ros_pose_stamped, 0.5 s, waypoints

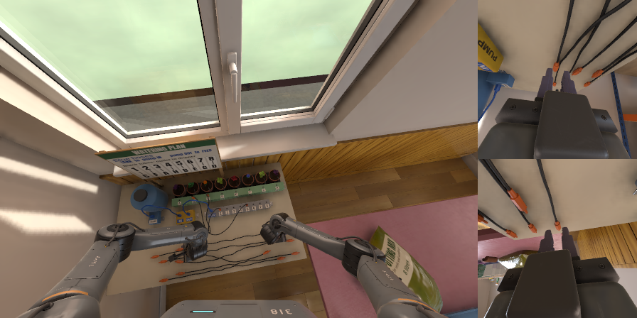R 219 -249 55, 9 -53 -84, 99 17 0, 20. L 122 286 57, -9 52 -85, -99 -17 0, 20. Base. Head 0 66. Camera 219 0 1017, 41 0 -91, 0 -100 0
right_pose: {position: {x: 0.2191, y: -0.2493, z: 0.0553}, orientation: {x: 0.619, y: 0.733, z: -0.183, w: 0.214}}
right_gripper: {position: 0.0205}
left_pose: {position: {x: 0.1225, y: 0.2861, z: 0.0567}, orientation: {x: -0.734, y: 0.622, z: 0.209, w: 0.174}}
left_gripper: {position: 0.0205}
base: {forward: 0.0000, left: 0.0000, turn_left: 0.000}
head: {pan: 0.000, tilt: 1.153}

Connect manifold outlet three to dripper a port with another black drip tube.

right_pose: {position: {x: 0.2237, y: -0.2787, z: 0.0218}, orientation: {x: 0.590, y: 0.704, z: -0.256, w: 0.303}}
left_pose: {position: {x: 0.1162, y: 0.3169, z: 0.0210}, orientation: {x: -0.698, y: 0.596, z: 0.301, w: 0.259}}
base: {forward: -0.0001, left: 0.0002, turn_left: 0.000}
